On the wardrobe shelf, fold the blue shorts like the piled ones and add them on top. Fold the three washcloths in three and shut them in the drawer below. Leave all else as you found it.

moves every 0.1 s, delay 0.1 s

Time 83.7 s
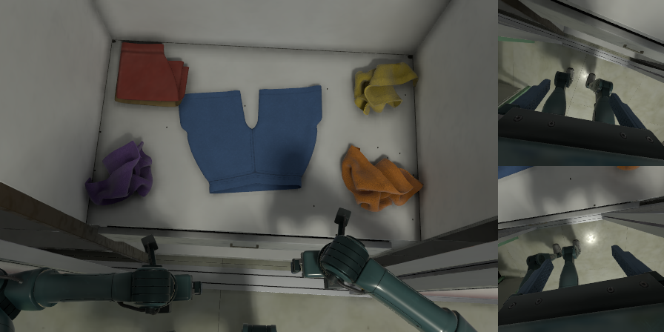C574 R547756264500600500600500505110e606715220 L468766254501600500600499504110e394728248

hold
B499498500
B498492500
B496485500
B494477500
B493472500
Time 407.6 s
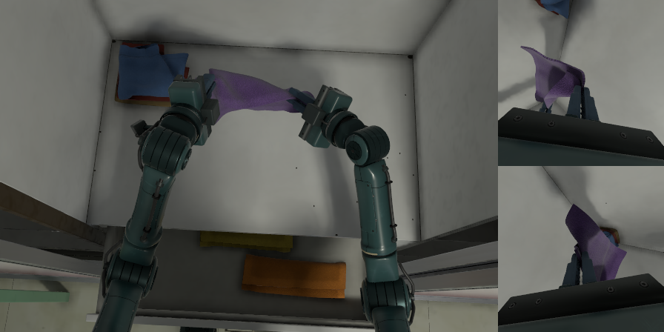C574 R529730351444548567463559428006e574741249 L489706347526554580491419558004e454735260

R509491502502501487500 L498508506499506498500
R508490501502501488500 L498509506498506499500
R508490501502501488500 L500509506498506499500
R508490501503501488500 L501509506498506499500
R508490501502501488500 L500509506498507499500
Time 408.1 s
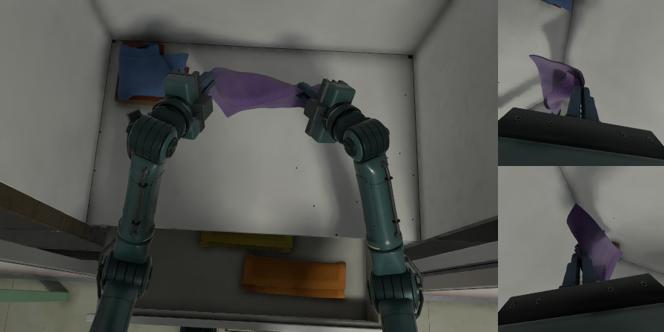C574 R533725352458557571477569431006e577737253 L489710350536555576495420560004e451735260

R507490501502501488500 L500509506498507499500
R506490502502501488500 L500509506498506498500e493499502
R506490501502501487500 L501510506498506498500
R506489501502501487500 L502510506498506499500
R505489501502501489500 L502509505499506499500
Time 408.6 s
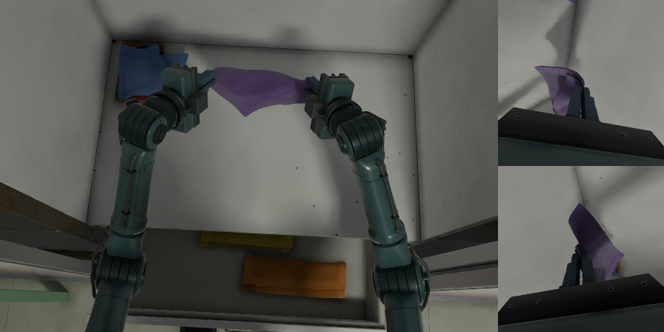C574 R537720353473562574492575434006e578732257 L489716353546556569500423563004e449735261

R503494501501501493500 L501506503499504499500
hold
R500500500500500500495
hold
hold
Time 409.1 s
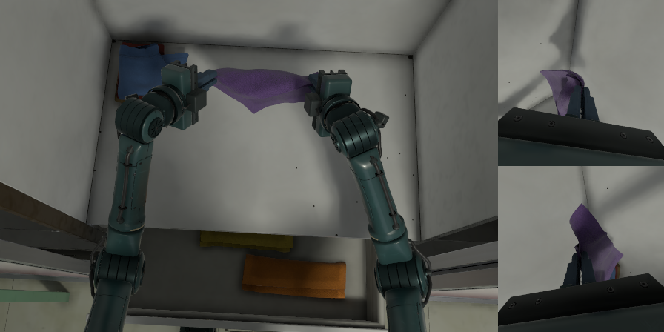C574 R538718353479563575497576435004e579730259 L489717354550556566502423564004e448734261

hold
hold
hold
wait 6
R500500500500500500510 L500499500
R500500499500500500516 L501499500
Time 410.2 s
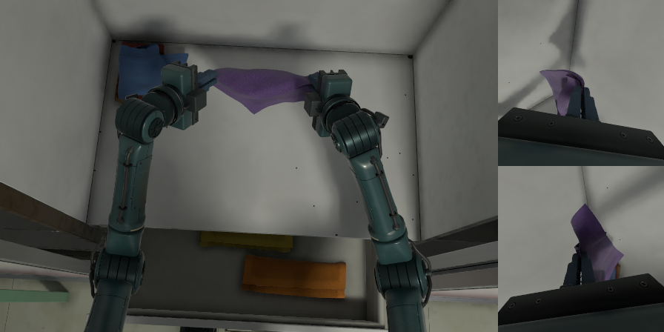C574 R538718353479563575497576435004e579730259 L489717354550556566502423564004e448734261

L501497500
R501499499500500499515 L501496499
R501499499 L501495499
R501498498500500500503 L501494499500500501500
R501496496500500502500e505499499 L501492498502499501500
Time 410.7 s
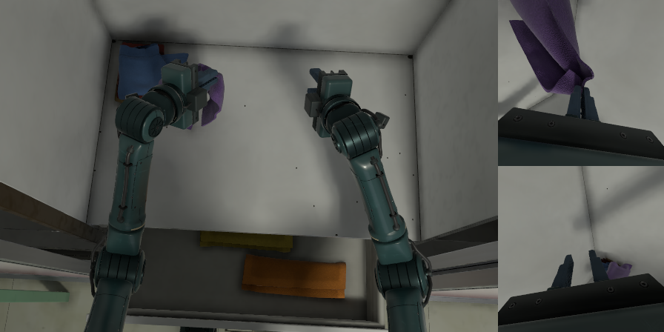C574 R538717353479563575497576435030e579730259 L490716354549557566502423564004e448733262

R502494494500500503500 L501489496503497502500
R503492492500499503500 L502487495504496503500
R503491490499499503504 L502485495504496503500
R503491490499500503500 L501485494504496503500
R502494490499500504500 L501485494504497503500
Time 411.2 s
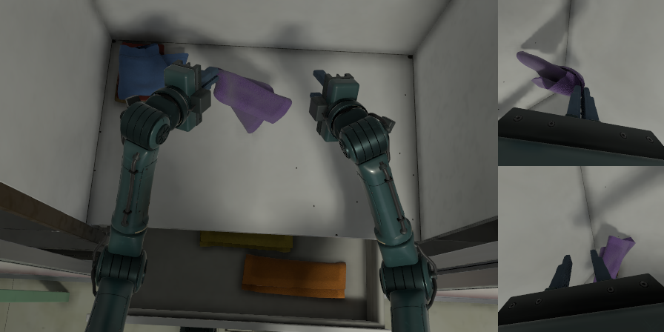C574 R539714349476562575495576435036e581730258 L490710352544555571502420560004e449733262

R500498490498499509500 L502488495505499507500
R499502491497498514500 L502490495506501512500
R498507491497498516500 L502491495507503514500
R497510491497499516500 L502490495507503514500
R496513490496499516500 L502491495507503514500
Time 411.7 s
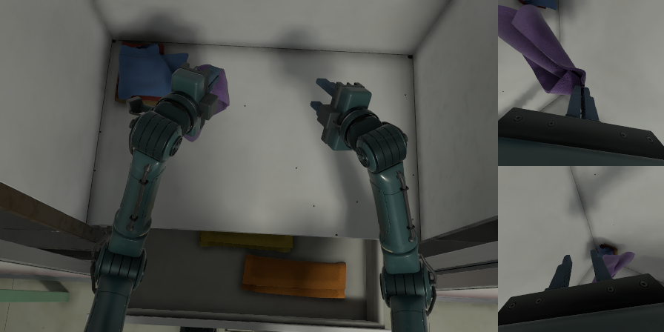C574 R539714344463559571483571432036e582734255 L491704349535554577514416552004e449731263

R496514490496498516500 L503492495506503515500
R496515491497498516500 L503493495506503515500
R496516491497498516500 L503493495506502514500
R495516491497498516500 L503494495507502514500e492494504
R495516492497498516500 L503494495507503514500
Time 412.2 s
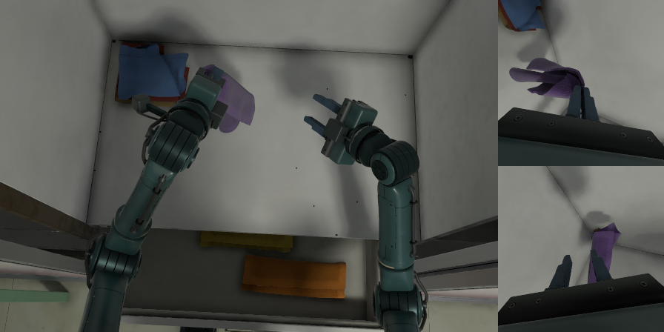C574 R538721339444550566466559427036e579743246 L493700346524552582538417542004e446728266

R495515493497498516500 L503496495506503514500
R496513493496498516500 L502496496506503515500
R496512493497499514500 L502496496504504515500
R496511494497499513500 L502497496502505515500
R496510494497499512500 L503498496501505514500
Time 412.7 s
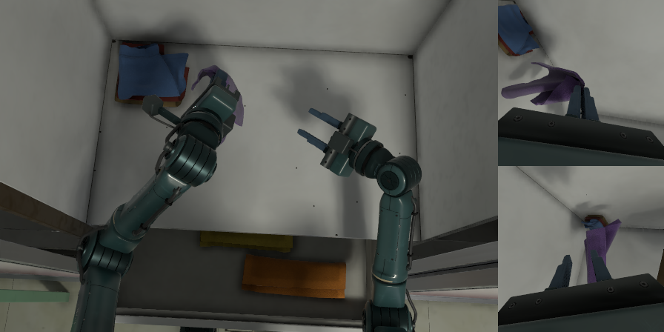C574 R536728335430536562454543422036e575749237 L494697344515548586561427530004e443725268

R497509495497499512500 L503498496501505515500
R496509495498498513500 L502497496502505515500
R496510495498498513500 L502497496502505515500
R495509495497499512500 L502498497501505514500
R496509495497499512500 L502498497501505515500
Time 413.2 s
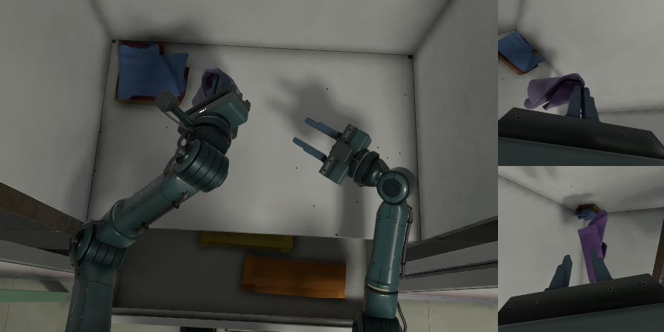C574 R534733332421521558448527419036e571753232 L496696342510549587581445522004e441721270

R496508496498499512500 L502499497501505515500e495488505
R496508496498498512500 L503498497501505515500
R495508496497498512500 L502498497501505514500
R496508497497499513500 L502499497501505514500
R496507497497499513500 L502500497501505515500
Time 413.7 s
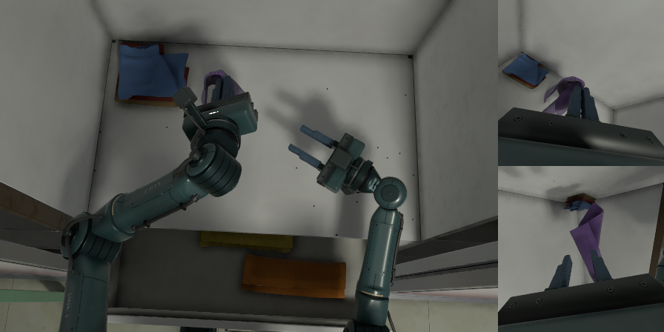C574 R532738330417506555446511417036e566754228 L497695340504549587594468514004e440715273

R496506497498499511500 L502499497501505514500
R497504499499499507500 L501499498501503509500
hold
hold
hold
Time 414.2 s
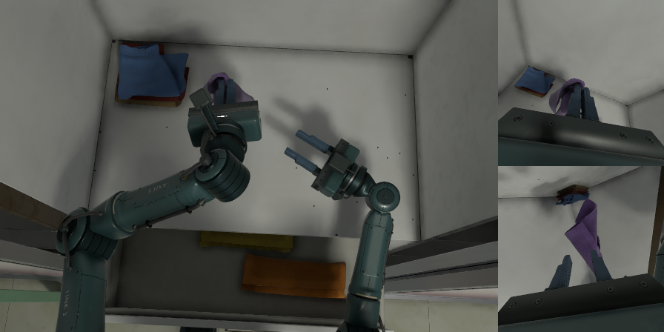C574 R530740329416494553447500415036e563755226 L498695339500548588599486507004e439712274

hold
hold
hold
hold
hold
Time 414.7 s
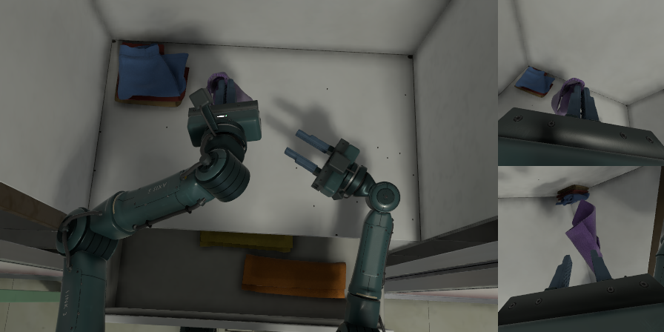C574 R530740330416495553447500415036e563755226 L498695339500548588599486507004e439712274

hold
L501500500e508508498
Le520522493
L501500499e529529489
Le532527487
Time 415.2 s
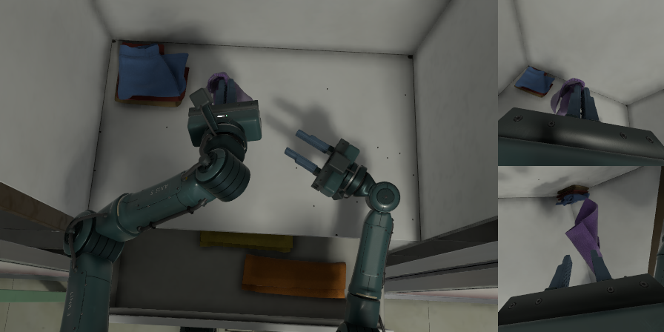C574 R530740330416495553447500415036e563755226 L498695339501548588599486507004e443716273

L501499500e534525485
Le536522484
L501500500500501501500e537519482
Le530514485
hold
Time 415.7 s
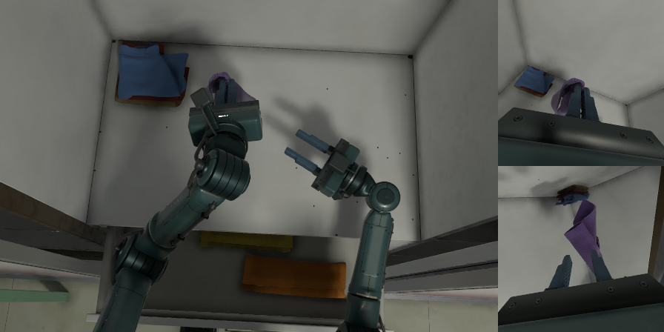C574 R530740330416495553447500415036e563755226 L498695339501548588599486507004e461729265

hold
hold
hold
hold
hold
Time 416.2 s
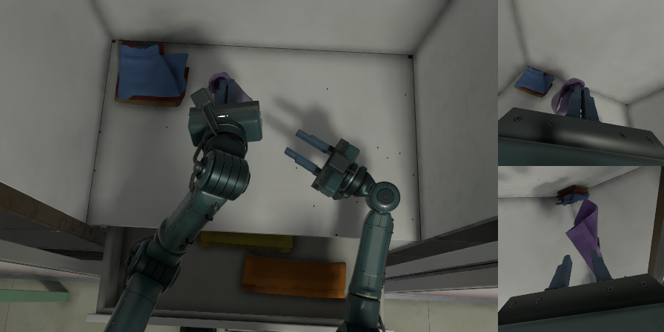C574 R530740330416495553447500415036e563755226 L498695339501548588599486507004e465730263

hold
hold
hold
hold
hold
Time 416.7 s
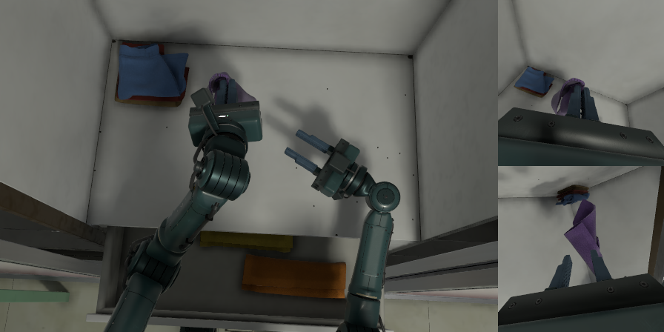C574 R530740330416495553447500415036e563755226 L498695339501548588599486507004e465730263

hold
hold
hold
hold
hold
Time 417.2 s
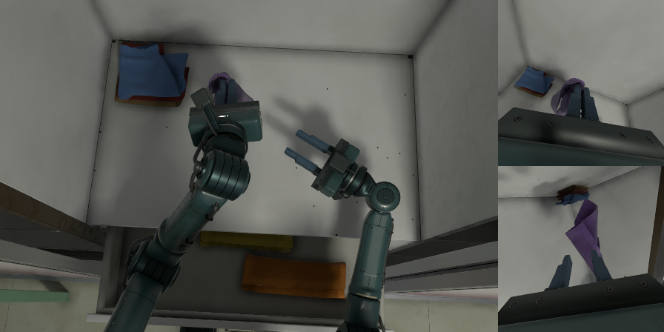C574 R530740330416495553447500415036e563755226 L498695339501548588599486507004e465730263

hold
hold
hold
hold
hold
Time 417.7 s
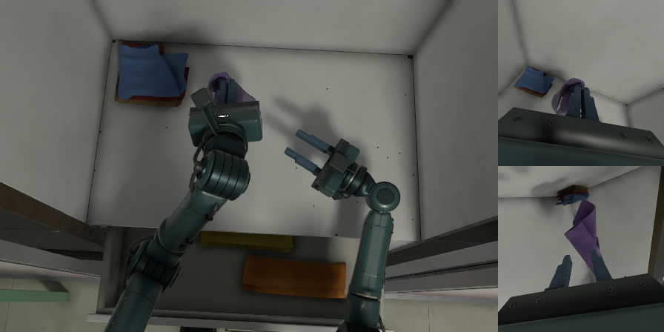C574 R530740330416495553447500415036e563755226 L498695339501548588599486507004e465730263

hold
hold
hold
hold
hold
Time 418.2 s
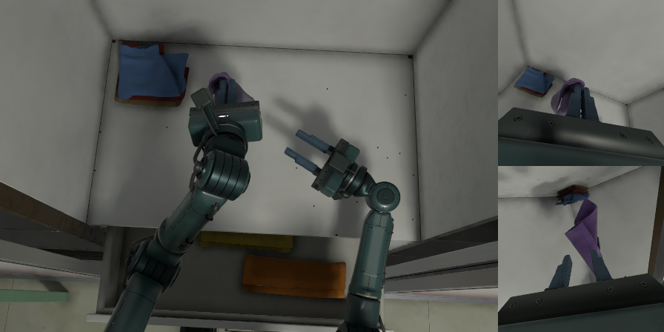C574 R530740330416495553447500415036e563755226 L498695339501548588599486507004e465730263

hold
hold
hold
hold
hold
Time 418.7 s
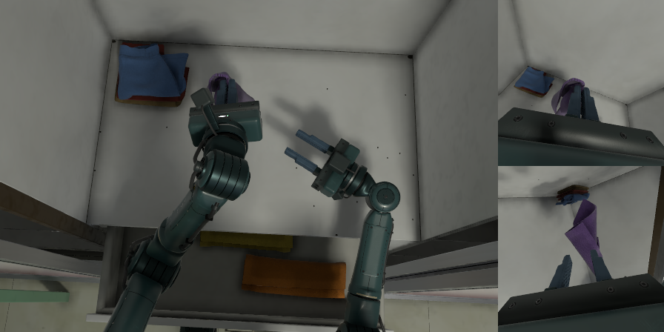C574 R530740330416495553447500415036e563755226 L498695339501548588599486507004e465730263

hold
hold
hold
hold
hold
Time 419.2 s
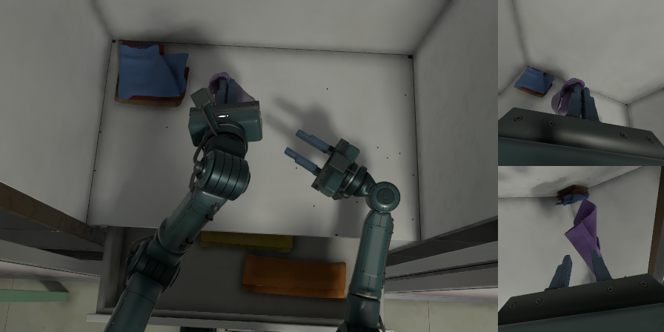C574 R530740330416495553447500415036e563755226 L498695339501548588599486507004e465730263

hold
hold
hold
hold
hold
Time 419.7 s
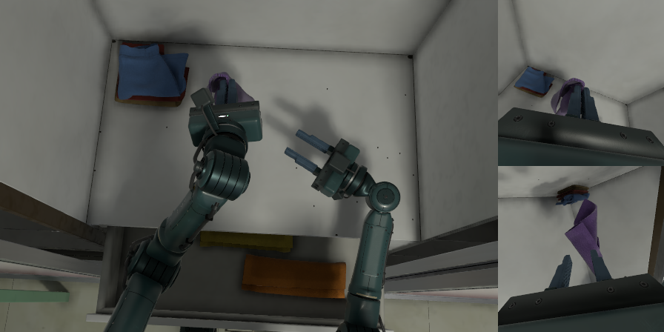C574 R530740330416495553447500415036e563755226 L498695339501548588599486507004e465730263

hold
hold
hold
hold
hold
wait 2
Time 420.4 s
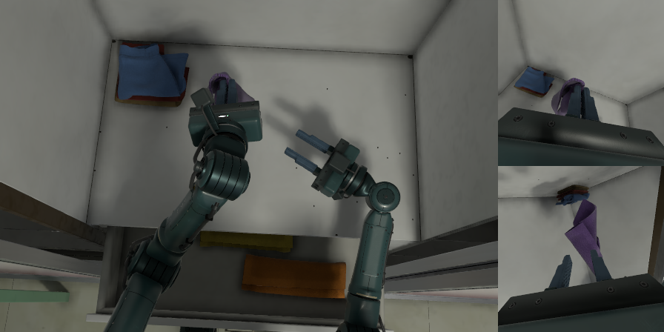C574 R530740330416495553447500415036e563755226 L498695339501548588599486507004e465730263

hold
hold
hold
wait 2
L500500500500503506500
L500500500500506513500
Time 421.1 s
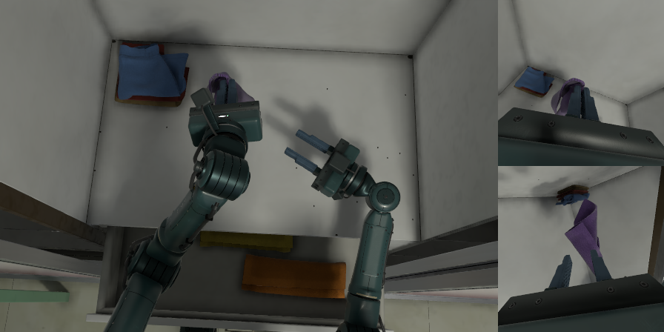C574 R530740330416495553447500415036e563755226 L498695339501548588599487506004e465730263

L499500500500508516500
L499501500500508516500
L500500500500508516500
L500500500499508516500
L500500500499508515500
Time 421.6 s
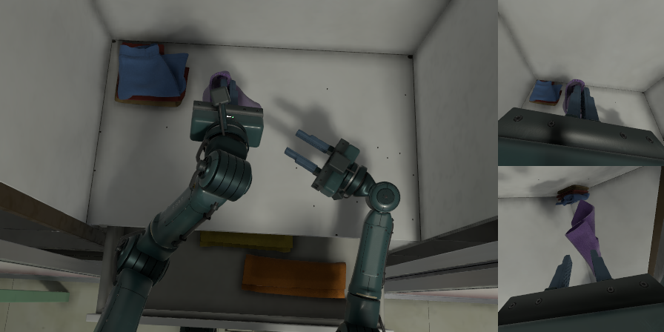C574 R530740330416495553447500415036e563755226 L498695339499548588599515493004e460728265

L500500500500508515500
L500500500500508516500
L499500500500508516500
L500500500499508515500
L500500500499508515500
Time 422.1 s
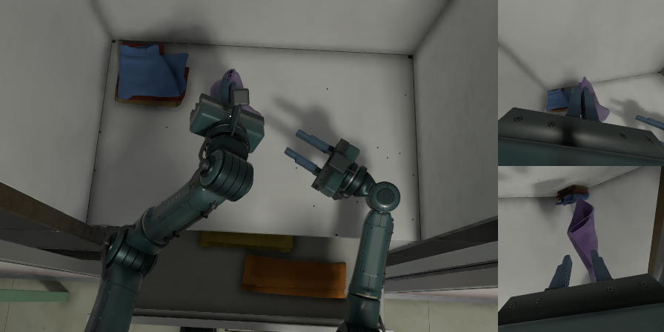C574 R530740330416495553447500415036e563755226 L498695339498548588588542479004e454725268

L500500500499508516500
L499500500500508516500
L499500500500508516500
L500500500499508516500
L500500500499508515500
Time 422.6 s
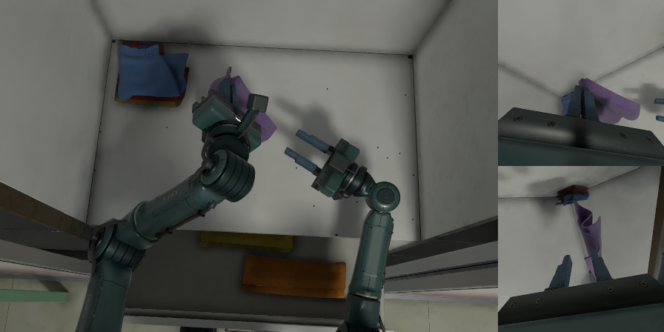C574 R530740330416495553447500415036e563755226 L498695339497548588569565467004e450722270

L500500500499508515500
L500500500499508515500
L500500500499508516500
L500500500499507516500
L499500500499507516500
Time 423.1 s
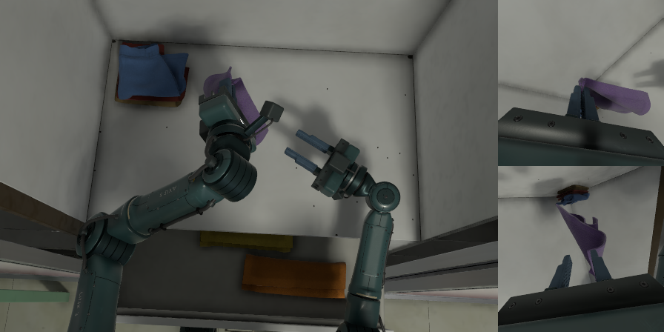C574 R530740330416495553447500415036e563755226 L498695339496548587542580458004e446717273

L500500500499508515500
L500500500499508514500
L500500500500505509500
L500500500
L500500500500500501500
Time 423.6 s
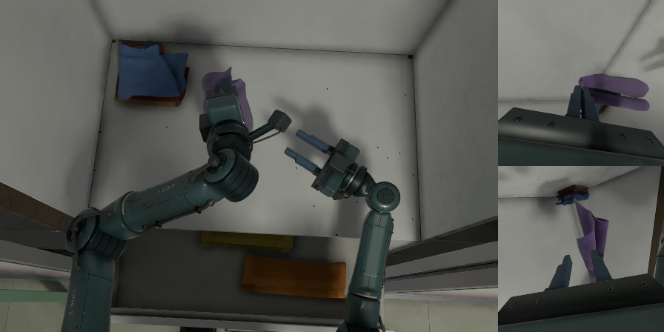C574 R530740330416495553447500415036e563755226 L498695339495548588519587454004e442713274

hold
hold
hold
hold
hold
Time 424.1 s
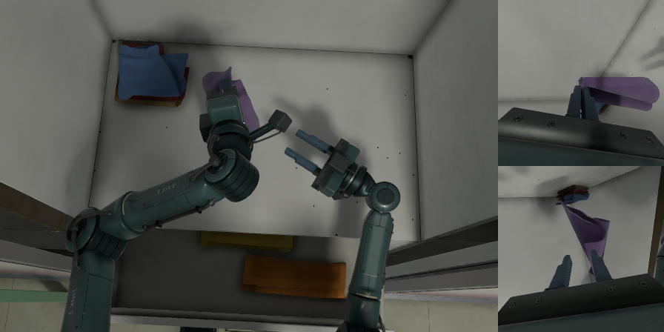C574 R530740330416495553447500415036e563755226 L498695339494548588519587454004e443713274

hold
L501499500e508508497
Le520520492
L501500499e528528487
Le532527485
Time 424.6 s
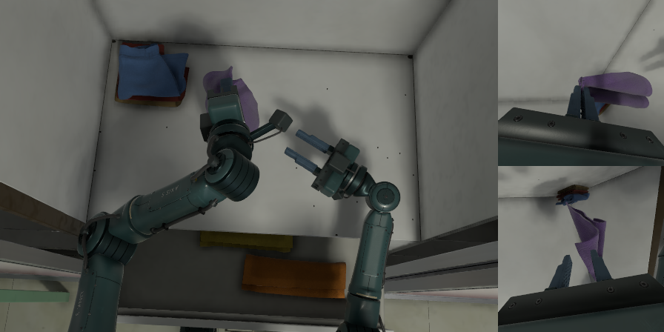C574 R530740330416495553447500415036e563755226 L498695339494548587519587453004e446717273

Le534524484
L501499500e535521483
Le537517481
Le529512484
hold
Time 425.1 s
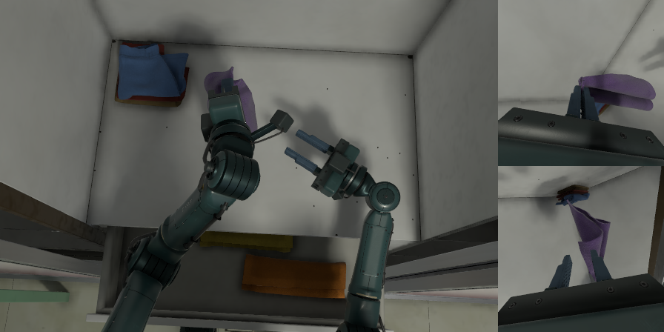C574 R530740330416495553447500415036e563755226 L498695339494548587519586454004e465729264

hold
hold
L500500500500501500500
hold
hold
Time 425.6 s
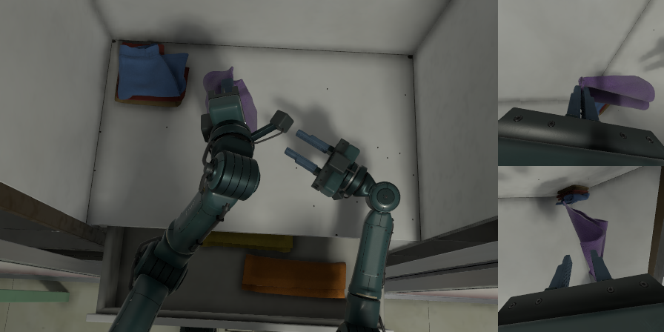C574 R530740330416495553447500415036e563755226 L498695339494548588519587454004e468730262

hold
hold
hold
hold
hold
